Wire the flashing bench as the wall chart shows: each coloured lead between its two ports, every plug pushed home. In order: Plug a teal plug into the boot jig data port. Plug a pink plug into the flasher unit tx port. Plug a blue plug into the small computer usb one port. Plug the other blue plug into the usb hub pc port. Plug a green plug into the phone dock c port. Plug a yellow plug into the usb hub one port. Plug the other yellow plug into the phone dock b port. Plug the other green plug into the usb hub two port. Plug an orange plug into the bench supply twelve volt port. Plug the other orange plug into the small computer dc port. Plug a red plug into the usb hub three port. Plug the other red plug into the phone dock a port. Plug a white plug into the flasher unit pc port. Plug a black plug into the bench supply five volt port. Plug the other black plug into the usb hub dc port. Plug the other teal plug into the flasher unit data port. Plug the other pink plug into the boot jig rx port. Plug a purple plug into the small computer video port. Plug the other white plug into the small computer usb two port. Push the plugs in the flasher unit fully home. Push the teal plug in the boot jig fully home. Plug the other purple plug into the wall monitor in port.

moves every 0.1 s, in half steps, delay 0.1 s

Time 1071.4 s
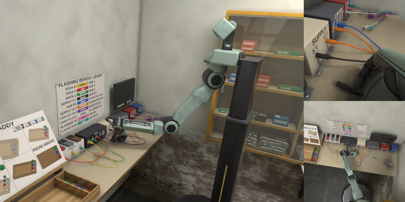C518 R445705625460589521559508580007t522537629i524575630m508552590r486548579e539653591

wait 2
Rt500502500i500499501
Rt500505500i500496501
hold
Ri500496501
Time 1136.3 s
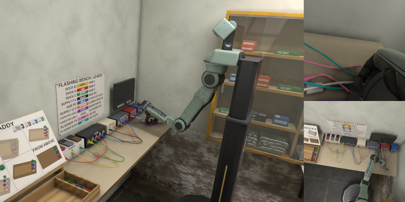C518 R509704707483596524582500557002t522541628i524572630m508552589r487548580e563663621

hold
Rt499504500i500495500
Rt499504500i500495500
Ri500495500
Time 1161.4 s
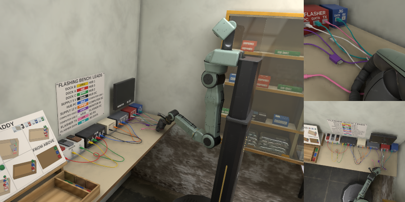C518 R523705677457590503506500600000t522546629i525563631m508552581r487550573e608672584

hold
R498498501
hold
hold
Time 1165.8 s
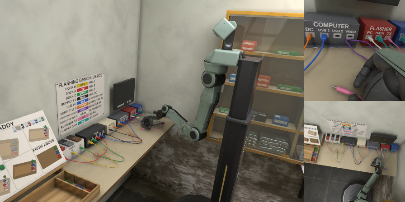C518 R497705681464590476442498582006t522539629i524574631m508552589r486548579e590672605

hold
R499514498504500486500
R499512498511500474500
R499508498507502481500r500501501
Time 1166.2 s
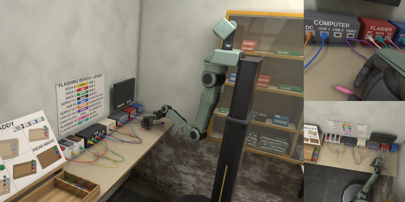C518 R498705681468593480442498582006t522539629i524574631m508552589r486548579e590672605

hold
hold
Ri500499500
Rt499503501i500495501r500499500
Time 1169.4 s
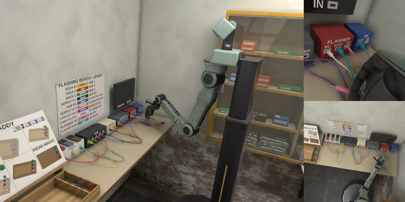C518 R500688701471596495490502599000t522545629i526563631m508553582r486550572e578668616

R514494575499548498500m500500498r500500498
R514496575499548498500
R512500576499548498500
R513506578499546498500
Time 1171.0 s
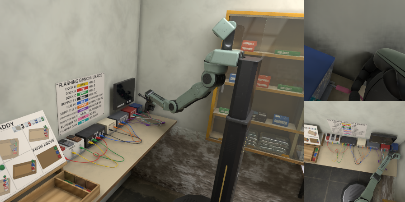C518 R500697758474596511550504587000t522545629i525562631m508554579r486550570e554641654

Rr500500502
Rm500500502
R502500499502500501500
R502500499509500508500
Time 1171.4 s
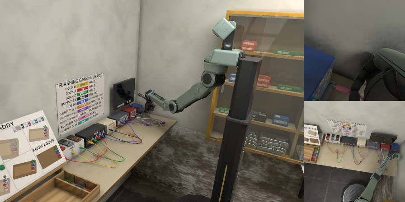C518 R500697758474596511550504587000t522545629i525563631m508553581r486550572e554641654

R502502501512500513500m500500501
R504502501513498515500
R504500501513498515500
Rr500499501
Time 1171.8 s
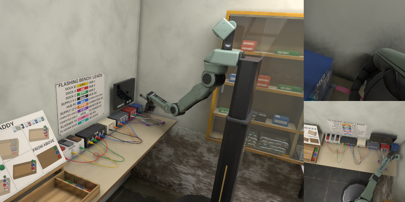C518 R500697758466593518549501587000t522545629i525563631m508553582r486550572e558647650

hold
hold
hold
hold
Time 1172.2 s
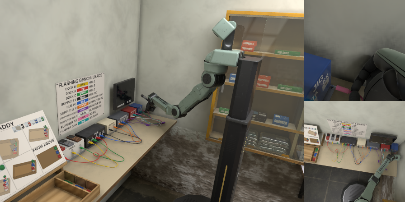C518 R500697759463591520549500587000t522545629i525563631m508553582r486549573e560649648

R494500502503500503500
R489500503504500505500
R485502506
R486500508
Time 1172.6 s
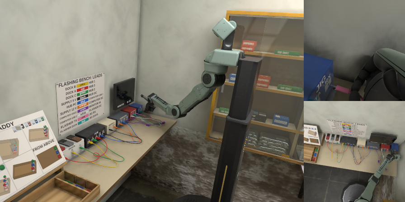C518 R498697759461589522549500587000t522545629i525563631m508553582r486549573e560649648

hold
R496498501
hold
hold
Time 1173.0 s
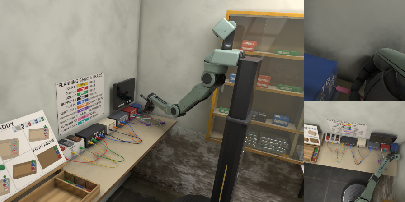C518 R497697760461589522549500587000t521545629i525563631m508553582r486549573e559647649

R492500502t501503498i501496498
R487500506t501506497i501494497m500500499r500501499
R485500506t502507497i502493496m500501497r500501497
R483498507t502508496
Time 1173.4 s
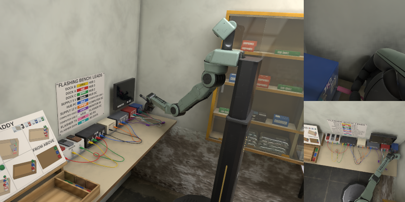C518 R496697761461589522549500587000t521545629i525563631m508553581r486550573e558646650

R481498508i501492495m500501497r500501497
R476496509t502509496i501491495
R472496510m500500498r500501498
R467496510
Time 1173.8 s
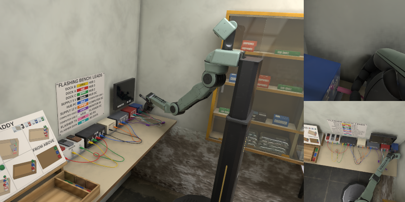C518 R495697761461590521549500587000t521545628i525563631m508554578r486551569e556645652

hold
hold
R467496508
hold
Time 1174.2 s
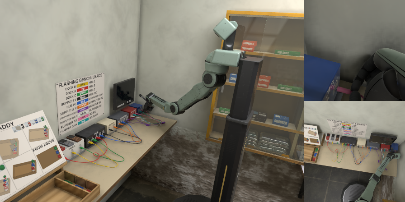C518 R495697761461590521550501587000t521545628i526563631m508554577r486551568e556644652

hold
R471498507
R471496507
hold
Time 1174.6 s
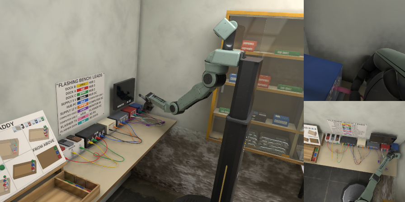C518 R494697762461590522549500587000t522545628i526563631m508554577r486551568e555644652

hold
R473496506t502509496i501490495m500501499r500500499
R484498501t502507496i501492495m500500501r500500501
R494500495t501502498i499499498m500499506r500498505
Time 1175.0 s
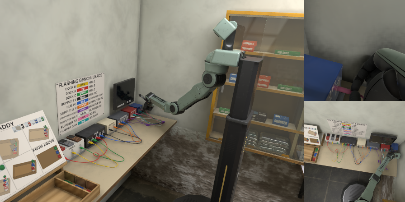C518 R494696761461589522549500587000t522546629i526564631m508554576r486551568e556644652

R496500495t501496500i499506499m500499510r500497509
Rt500494501i498508500m500500507r500500508
R498500499t500494501i499508500m500501505r500499507
R501500502i499506501m500500503
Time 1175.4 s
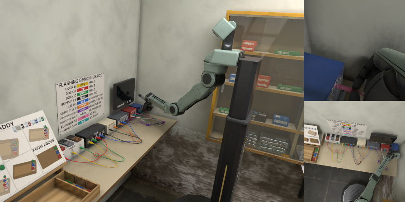C518 R493696761461589522548500587000t522542628i524570630m508553585r486550577e556645651

Ri499502500
Rt500497501m500500502
R504498501m500500502
R506486498i499502501
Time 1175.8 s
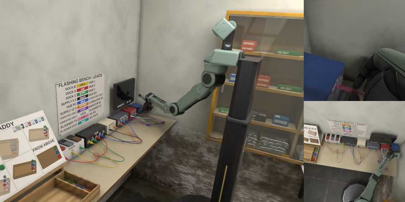C518 R494696761461589522548500588004t522540629i524572630m508553588r486548580e556645651

R509472495t500499500
R517454489t500501500
R525448478500498500500i500502500
R527462457498486499500t500501500
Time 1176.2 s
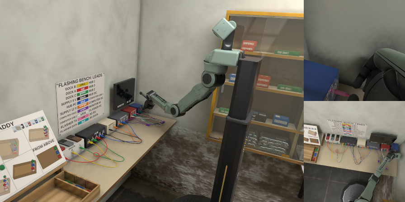C518 R497689759461589522548500587006t522539629i524574631m508553590r486548580e558647649

R524480441497472497500i500500499
R518490449497458497500i500499500
R512494463496448495500
R510496470496444493500i500499500
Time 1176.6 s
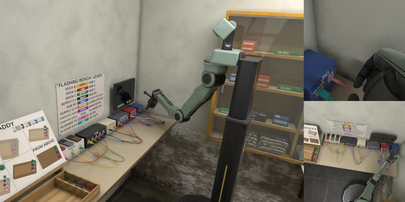C518 R501685748459591511526500596005t522539629i524574631m508553590r486548580e566655642

R508496471496442493500
R506496471496442495500
R505496469498444494500
R503498468500444494500
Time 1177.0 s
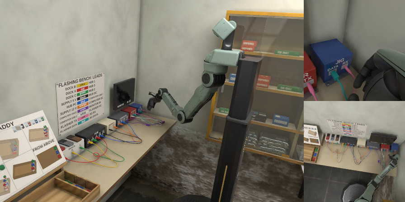C518 R503684741464593493484501599005t522539629i524573631m508553590r486548580e571657643

R501498468500444494500
R497500470500444494500
R497500470500444494500
R495500468501444496500
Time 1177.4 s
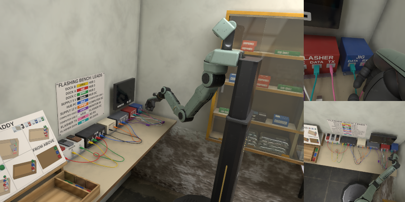C518 R503684733475595481445502584005t522539629i524573631m508553590r486548580e573655646

R493502469503444495500
R493502471503444495500
R493504469503444495500
R491502469505444496500
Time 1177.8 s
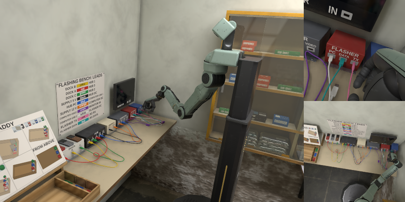C518 R502685726488596476416503554005t522539629i524573631m508553590r486548580e572652651

R490502467505444496500
R491502469505444496500
R493502469505444496500
R492502467506444498500
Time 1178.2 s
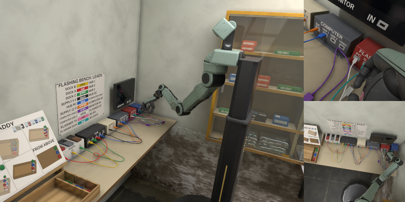C518 R501686719501598478401504514005t522539629i524573631m508553590r486548580e569647656

R490504467506446498500
R490506467506446498500
R490506467504446501500
R490508467504446501500
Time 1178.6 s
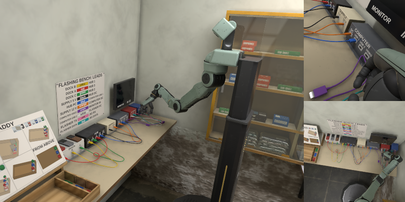C518 R500687712510598486404506473005t522539629i524573631m508553590r486548580e564642659

R491510469506446500500
R491514469507446502500
R493518471505446503500
R493526469505450503500
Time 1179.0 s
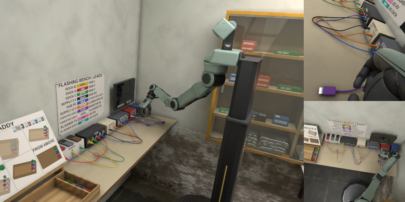C518 R498690706512599495423507436005t522539629i524573631m508553590r486548580e558638660

R492532467503458503500
R494522479502474501500
R498508492
hold
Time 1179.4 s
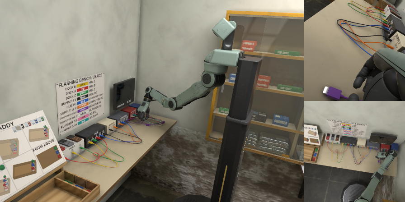C518 R497695701511599501442507419005t522539629i524573631m508553590r486548580e554637658

hold
R502516499
R503532495
R503524495
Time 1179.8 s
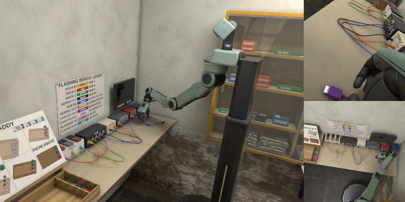C518 R497698700511599501442507419005t522539629i524573631m508553590r486548580e554638658

R501508498500498500500
hold
hold
R498512501
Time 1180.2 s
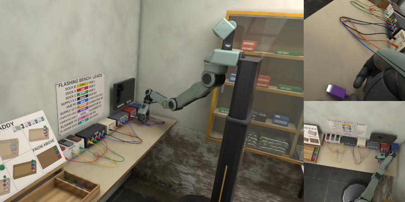C518 R497700700511599501443507418005t522539629i524573631m508553590r486548580e554638657

R498526501
R500530500
R500528500
R500516500
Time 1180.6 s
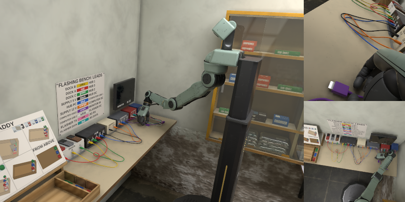C518 R497705700512599501443507418005t522539629i524573631m508553590r486548580e554637658

hold
hold
Rt500503500i500498501
Rt500505500i500496501
hold
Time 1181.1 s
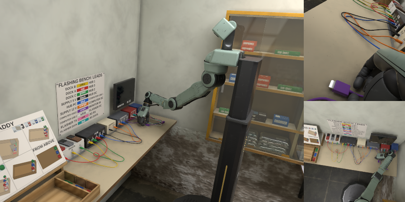C518 R497706700511599501443507418003t522541629i524572630m508553590r486548580e553637658

Rt500504500i500496501
Rt500504500i500496501
Ri500496501
Rt500504500i500496501
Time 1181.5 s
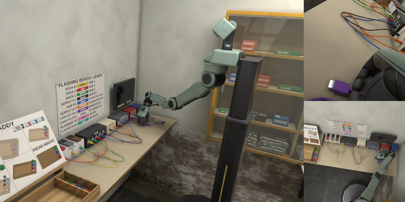C518 R497706700511599501443507418000t522546629i525566630m508553590r486548580e553637658

Rt500504499i501496500
Rt500505499i501495499
Rt500502499i500499500
Rt500503498i500498499m500499499r500500499
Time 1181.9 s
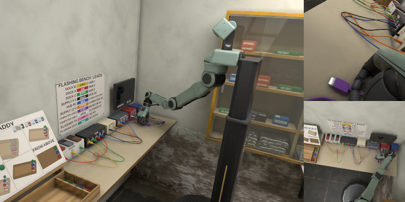C518 R497706700511599501443507418000t522547630i525564631m508553590r486548580e553637658

Rt500505497i500496498m500499496r500500497
Ri501496498r500500496
Rm500500496
Rm500500496r500500497
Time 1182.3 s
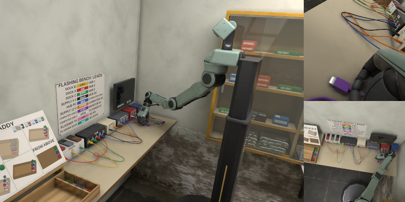C518 R497706700511599501443507418000t522547629i525564631m508552586r486548576e553637658

Rm500500496r500500497
Rm500500497r500501497
R502502499m500501498
R502496499500502500500m500501498r500501498
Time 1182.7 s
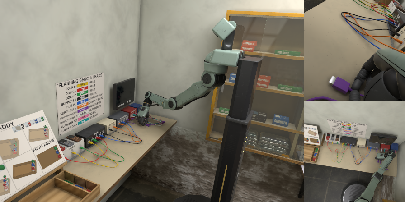C518 R497706700511599501442507419000t522547629i525564631m508552582r486549573e553637658

R506490498500514500500r500501498
R511486495498532501500m500500498
R516486491498546501500m500500499
R519490488498556501500r500501499
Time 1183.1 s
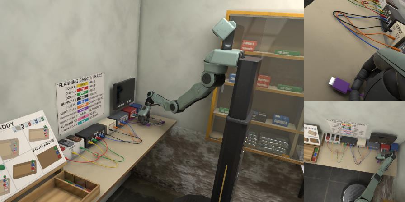C518 R499703699511599498430507429000t522547629i525564631m508553579r486550571e557642655

R520498484498562501500m500500499
R517502480498564501500
R515500481498564501500r500500499
R513500480498564501500m500500499
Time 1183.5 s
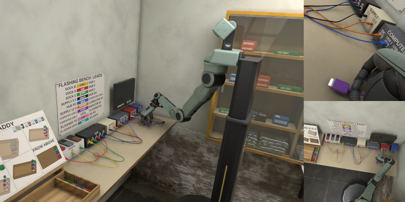C518 R503703696509599492405506468000t522547629i525565631m508553578r486551570e568655644

R510502478498562501500r500500499
R506502477499562502500m500501499
R503500476499562502500
R501500475499562502500r500500499
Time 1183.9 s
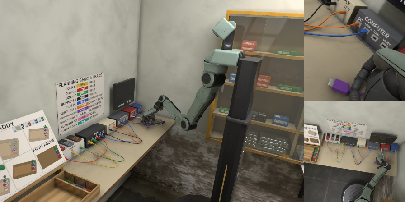C518 R504703691503599488401504516000t522547629i525565631m508554577r486551569e577664629

R499500475501564502500
R496502478501564502500
R492502479501562502500
R488502481500560500500
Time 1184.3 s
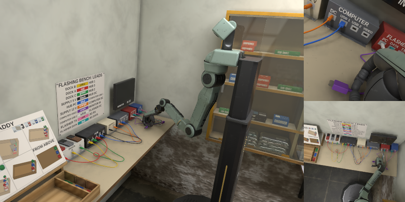C518 R504703686495599488420503560000t522547629i525565631m508554577r486551568e583670615

R486500481500560500500
R485500484501560502500
R485500484502558501500
R481500487502558501500
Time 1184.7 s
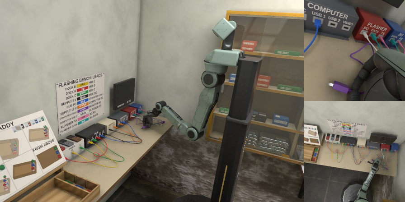C518 R501703682489599492455503589000t522547629i525565631m508554577r486551568e585671607

R480500489501558502500
R477502492501560502500t501505497
R475502495500562500500
R474500497500562500500
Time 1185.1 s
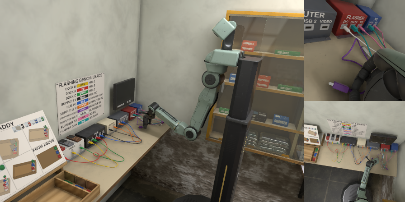C518 R496703680485599499499501600000t522547629i525564631m508554577r486551568e581670606

R475500499502562499500
R473504502502564499500
R474508504500564500500
R480512504499546498500
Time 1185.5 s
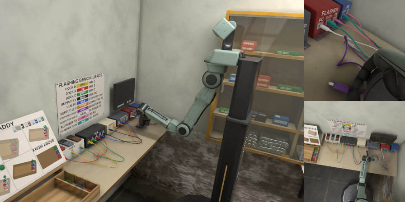C518 R490703680485599507546500589000t522547629i525564631m508554577r486551568e567666610

R489512503499520496500
R497508503497504497500
hold
hold
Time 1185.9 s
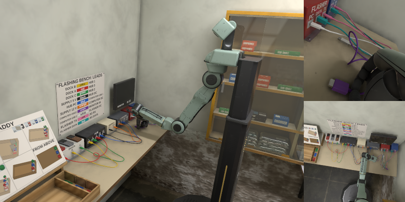C518 R488706681489599508559500581000t522547629i525564631m508554577r486551568e558662613

hold
hold
hold
Rt500504498r500500501
